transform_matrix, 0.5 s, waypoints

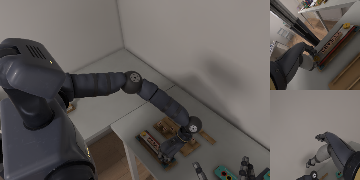R 418 -277 1305, 50 87 3, 85 -50 20, 96, tips 15 -12 123, 21 106 124, 4 106 125, -13 107 122, -28 104 102. L 444 53 866, -6 0 -100, 99 -12 -6, 17, tips 14 -30 124, 24 -63 125, 6 -61 125, -10 -43 56, -22 -42 51. Camera 145 -516 1878, 24 70 -67, 90 -42 -12
right matrix: -0.186 0.846 0.500 0.418 0.069 -0.496 0.866 -0.277 0.980 0.196 0.034 1.305; gripper: 0.096; thumb: 0.015 -0.012 0.123; index: 0.021 0.106 0.124; middle: 0.004 0.106 0.125; ring: -0.013 0.107 0.122; little: -0.028 0.104 0.102
left matrix: 0.119 0.991 -0.061 0.444 0.993 -0.119 0.002 0.053 -0.005 -0.061 -0.998 0.866; gripper: 0.017; thumb: 0.014 -0.030 0.124; index: 0.024 -0.063 0.125; middle: 0.006 -0.061 0.125; ring: -0.010 -0.043 0.056; little: -0.022 -0.042 0.051

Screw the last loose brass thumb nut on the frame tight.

right matrix: -0.186 0.846 0.500 0.418 0.070 -0.496 0.865 -0.277 0.980 0.196 0.033 1.305
left matrix: -0.234 0.971 -0.054 0.443 0.972 0.234 -0.010 0.053 0.003 -0.055 -0.998 0.866; gripper: 0.021; thumb: 0.014 -0.027 0.124; index: 0.024 -0.066 0.125; middle: 0.006 -0.064 0.126; ring: -0.010 -0.044 0.055; little: -0.021 -0.042 0.051
